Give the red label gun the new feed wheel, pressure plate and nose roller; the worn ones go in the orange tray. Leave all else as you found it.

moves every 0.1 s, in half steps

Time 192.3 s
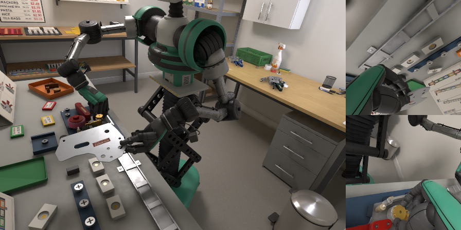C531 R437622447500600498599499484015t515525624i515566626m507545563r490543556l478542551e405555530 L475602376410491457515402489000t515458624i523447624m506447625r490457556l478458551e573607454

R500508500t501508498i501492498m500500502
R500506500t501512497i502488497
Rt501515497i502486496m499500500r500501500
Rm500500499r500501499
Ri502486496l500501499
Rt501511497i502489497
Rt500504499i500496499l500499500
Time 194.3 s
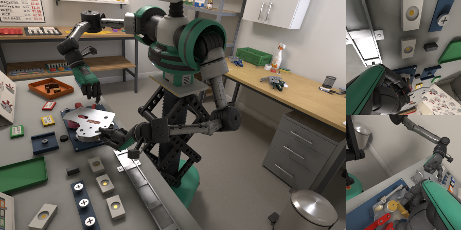C531 R427605455500600499581499441021t515522624i515572626m506543574r490541564l478539559e401545547 L451608399410486542508402483000t515458624i523447624m506447625r490457556l478458551e563604428

R437476551502550500500r500499502l500500501e501472585 L443514542497558504500
R451480541502540500500 L443516542497558504500
R472488524500524498500 L447520542495558503500
L449524541496556501500
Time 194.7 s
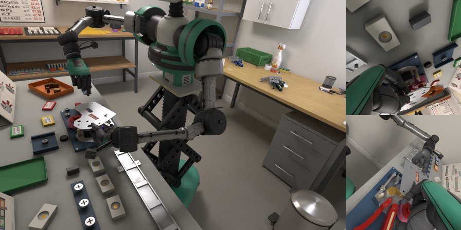C531 R419602462500600499564499423021t515522624i515572626m506543574r490540566l478539560e402541562 L441612409435485575503401483000t515458624i523447624m506447625r490457556l478458551e546602417

L456530538498550502500t508456471m499520488
L464530533498544502500
L480520523498528502500
hold
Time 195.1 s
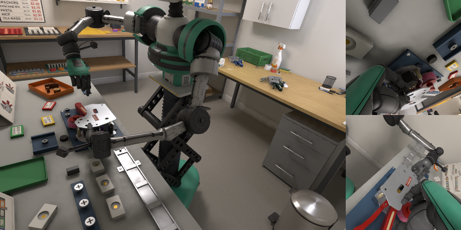C531 R419602461500600500564499423021t515522624i515572626m506543574r490540566l478539560e402542562 L436618415456485589500401484000t515458624i523447624m506447625r490457556l478458551e529599413

L500498502
hold
L500502498
L496514497501500504500
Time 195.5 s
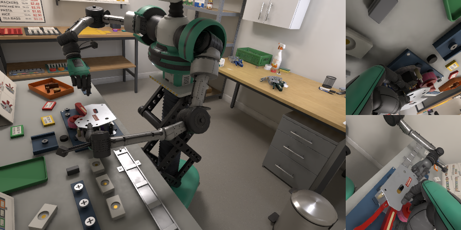C531 R419602462500600500564500423021t515522624i515572626m506543574r490540566l478539560e402542562 L436618415457486589500401484000t515458624i523447624m506447625r490457556l478458551e529599413

L493524495503500509500
L494520497501500508500
hold
hold
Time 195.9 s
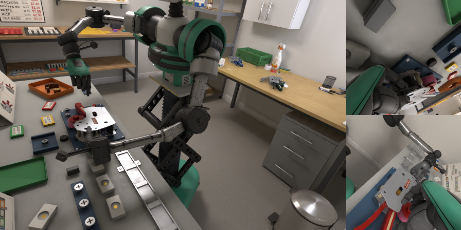C531 R419602462500600500564500423021t515522624i515572626m506543574r490540566l478539560e402542562 L435621415458484589505401484000t515458624i523447624m506447625r490457556l478458551e528600414

hold
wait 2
L500498498502500500500
hold
hold
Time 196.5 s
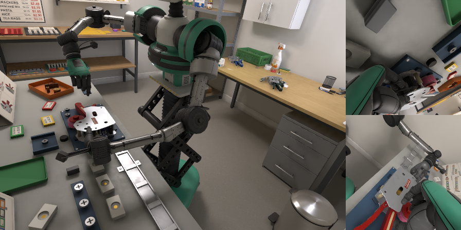C531 R419602462500600500564500423021t515522624i515572626m506543574r490540566l478539560e402542562 L435621414457483589505401484000t515458624i523447624m506447625r490457556l478458551e528600414

hold
L502500500
L502502500
L502504500498498498500
L502504500
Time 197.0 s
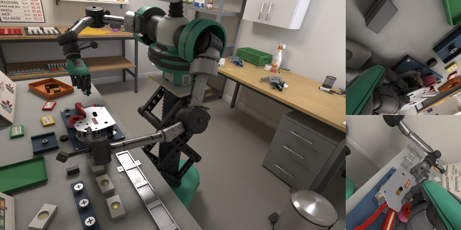C531 R419602462500600500564500423021t515522624i515572626m506543574r490540566l478539560e402542562 L435622414457484589504401484000t515458624i523447624m506447625r490457556l478458551e528600414

L500504500496500497500
L500502500492500497500
L500502500488500496500
L502502500487500494500
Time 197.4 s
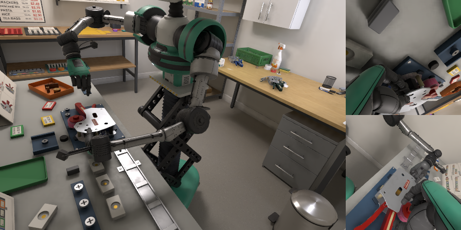C531 R419602462500600500564500423021t515522624i515572626m506543574r490540566l478539560e402542562 L435623414456489589502401489000t514458624i523447624m506447625r490457556l478458551e529599414

L500502500485500494500
L500504500483500491500
L500500500502500500500
hold
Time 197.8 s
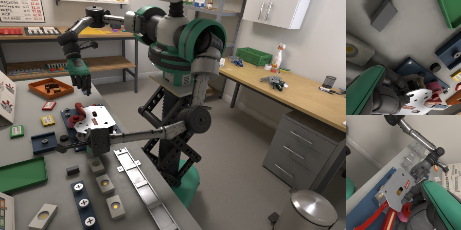C531 R419602462500600500564500423021t515522624i515572626m506543574r490540566l478539560e402541562 L435623414456497590499400497000t515458624i523447625m506447625r490457556l478458551e530599413

hold
hold
hold
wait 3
L500500502
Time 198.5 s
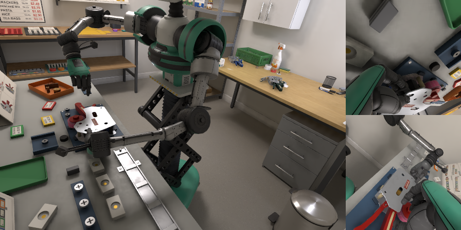C531 R419602462500600500564500423021t515522624i515572626m506543574r490540566l478539560e402542562 L435623414456494590500400494000t515458624i523447625m506447625r490457556l478458551e529599413

L499500504
hold
L500498502494500497500
L500498500487500494500
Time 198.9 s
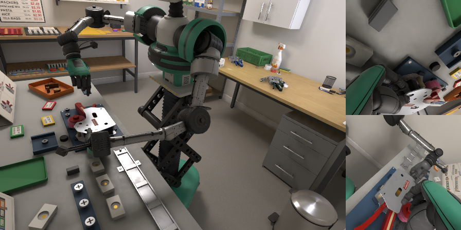C531 R419602462500600500564500423021t515522624i515572626m506543574r490540566l478539560e402542562 L435623415456496590500400495000t514458624i523447625m506447626r490457556l478458551e530599413

L500500500481500493500
L500502500479500491500
L500502500479500491500
L500500500481500491500i495521489m498521487
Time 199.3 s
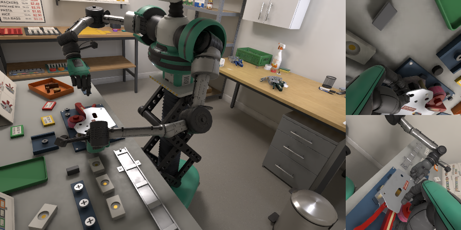C531 R419602462500600500564500423021t515522624i515572626m506543574r490540566l478539560e402542562 L435624415457511589494401509000t515457624i524446625m506446626r490457556l478458551e531598411

L500500500481500491500
L500500500481500491500
L500502500487500494500
L500500500
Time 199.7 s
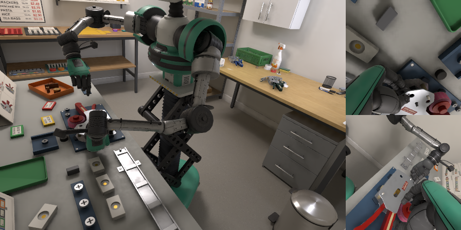C531 R419602462500600500564500423021t515522624i515572626m506543574r490540566l478539560e402542562 L435625415458524587489403521000t515457624i524446625m507446626r490457556l478458551e531596410

hold
hold
R477508504500518500500i500498500 Lt505472486i497514494m498514493
R454518509500534500500t501505499i501494499m500500499l501500499 L500498500498500500500t501495498i499502499m500503499
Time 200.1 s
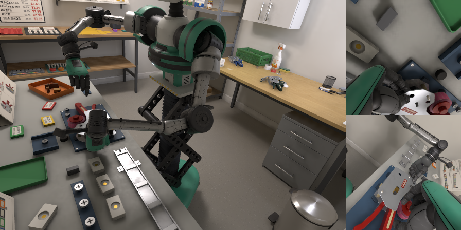C531 R416603462500600500558500419020t515522624i515571626m506543574r490540566l478539560e402542563 L435625415458524587489403521000t515457624i525446625m505446626r490457556l478458551e531596410

R437526512500546500500t500502500i500497500m500501500l501500500 L502496498487500494500t500501500i500499500m501499500
R431528511500552500500t500503500i500496500 L503492496478500488500t500501500i499499500
R429528511500554500500t500507499i500492498m500500498r500500498l500500498 L506492489481500489500t500501499i500499499m500498499
R431528511500554500500t500499500i500501500m500500501r500500501l500500501e505492521 L509494481t500502499i500498499m500498499
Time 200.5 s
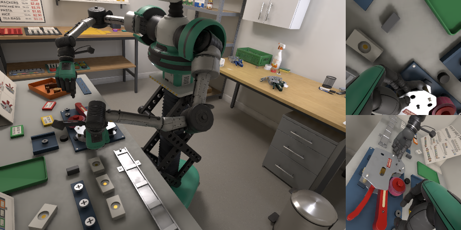C531 R402609464501600500526500403011t515528624i516564624m506544573r490540565l479539558e403542569 L435624413460536584483407532002t515460624i524443625m507443626r490457556l478458551e531595408

R440532511500554502500m500500501r500500501l500500501 L514496474t500507500i500494500m500494499r500502502l500501502
R448538508500552502500t500496501 L517494472i499493500m500496499r500501504l500501503
R467544507500548502500 L516482474i500497501r500503504l501502506
R481546503500542500500 L514472478498502502500i500501500r500501505l501501504
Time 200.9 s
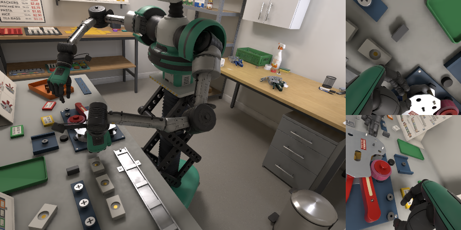C531 R393617466500600500490500400017t515524624i516569625m506544574r490540566l479539560e404542570 L438622408460536584483407532013t515466624i524437625m507439625r490459560l478460556e532593406

R496532501500526500500 L509470483489518508500i500503500m500501500r500500504l500500503
L504476488477536517500r500500504l500500502
L502480490471546520500
L502482490469546519500r500500502
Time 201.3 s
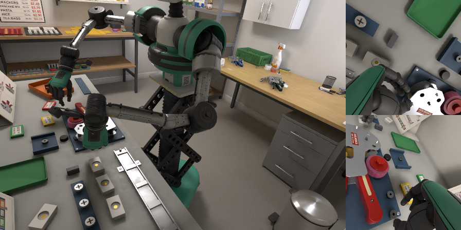C531 R393620466500600500482500402017t515524624i516569625m506544574r490540566l479539560e403543570 L440617405476546586503412548012t515467624i524440625m507440625r490460565l478460558e532590403

L502482490469546519500r500500502l500500501
L501482492470546522500
L501482492470546522500
L501482494470546522500l501501501
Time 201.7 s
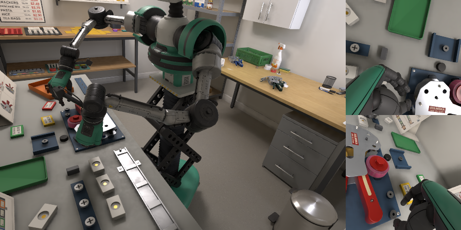C531 R393620466500600500482500402017t515524624i516569625m506544574r490540566l479539560e403543570 L441614403495561579534427559012t515467624i524440625m507440625r490460566l478460559e532587401

L499482496469546519500
L498484498469546519500
L496484499468546521500
L496484499470546522500
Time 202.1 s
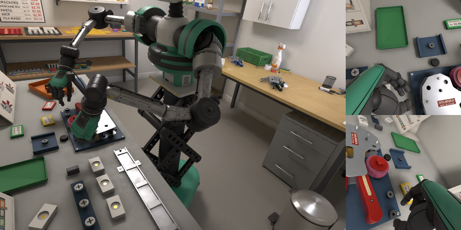C531 R393620466500600500482500402017t515524624i516569625m506544574r490540566l479539560e403543570 L441612402507575565559444558012t515467624i524440625m507440625r490460566l479461560e533585399

L494486499471546520500
L492486501471546520500
L491486505469546519500
L491488505468546521500
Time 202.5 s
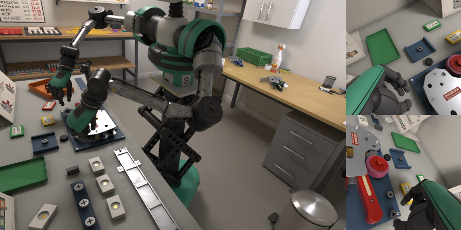C531 R393620466500600500482500402017t515524624i516569625m506544574r490540566l479539560e403543570 L439610401514590541585468541012t515467624i524440625m507440625r490460566l479461560e534583398

L491488505470546522500
L489490506471546520500
L487490506471546520500
L487490506470546522500
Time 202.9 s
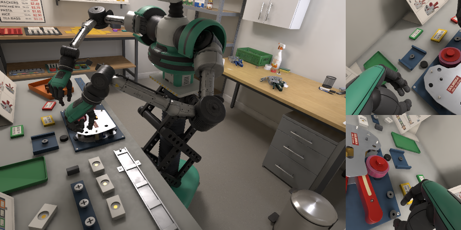C531 R393620466500600500482500402017t515524624i516569625m506544574r490540566l479539560e403543570 L437608402509598517598488515012t515467624i524440625m507440625r490460566l479461560e536582397

L487490508470546522500
L489492508471544520500
L493496505482528511500
L498498502493510505500
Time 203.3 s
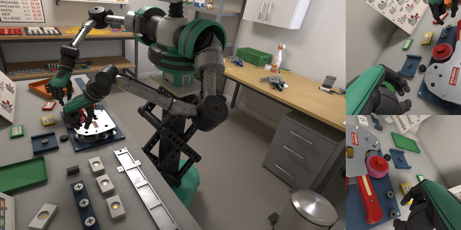C531 R393620466500600500482500402017t515524624i516569625m506544574r490540566l479539560e403543570 L434607402500600500600500491012t515467624i524440625m507440625r490460566l479461560e538582397

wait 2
Li500499500
Lt500505502i500493502m499503498
L500500500t500518503i498478503m498513485
Lt500533501i497466501m499517467
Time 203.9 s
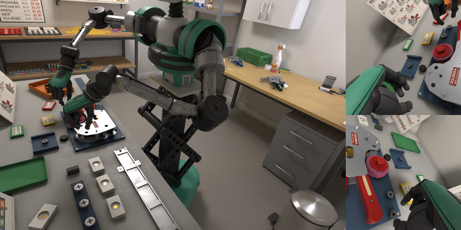C531 R393620466500600500482500402017t515524624i516569625m506544574r490540566l479539560e403543570 L434607402500600500600500491017t515470625i524435627m506442623r490460566l479461560e538582397

Lt500537498i494465497m501510460
Lt500527496i494477495m501502469
Li495490497m501499484
Lm500500494
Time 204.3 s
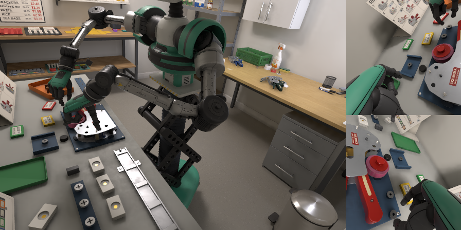C531 R393620466500600500482500402017t515524624i516569625m506544574r490540566l479539560e403543570 L434607402500600500600500491068t515509624i517396624m506456578r490460566l479461560e538582397

hold
L496500501t500493501i499503501
L473504506500498500500t500487501i499508501
L446508510500494500500t501485501i500512501
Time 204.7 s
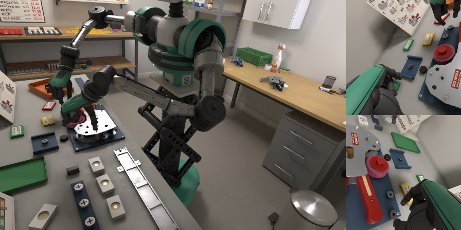C531 R393620466500600500482500402017t515524624i516569625m506544574r490540566l479539560e403543570 L431607403500600500600500492058t515502624i515401625m506456575r490460566l479461560e536582397

L415512515500490500500t500487500i500512500
L398516518500488500500t500487500i500512500
L387516523498486500500t500486500i500513500
L389518521498486500500t500486500i500513500
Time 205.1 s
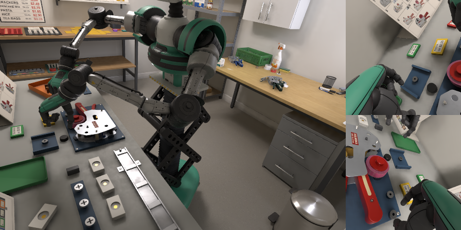C531 R393620466500600500482500402017t515524624i516569625m506544574r490540566l479539560e403543570 L413610406501600501600499500036t515487624i515416625m506456575r490460566l479461560e517584402

L398530520498486502500t500489500i500512500
L414544517500484502500t500502500i500502500
L444556511498486502500t501491498i501512498m500500498r500500498l500500499
L473558504498490502500t500501500i500502500m500500499r499500500l500499500
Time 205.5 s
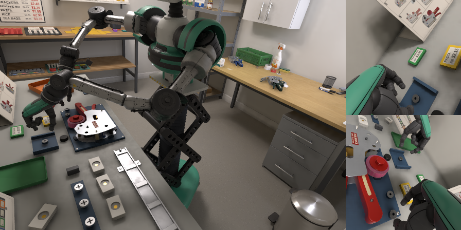C531 R392620466500600500482500402017t515524624i516569625m506544574r490540566l479539560e403543570 L395620410502600500599498510018t515476624i516430624m506456574r490460566l479461559e502584410

L492542501t500497500i500503500
L500516498500496502500t501491499i501509499r500500499l500500499
Lt502473492i503526492m500500497r500500497l500500498
Lt500501500i500499500m500500501r501500500l500501500
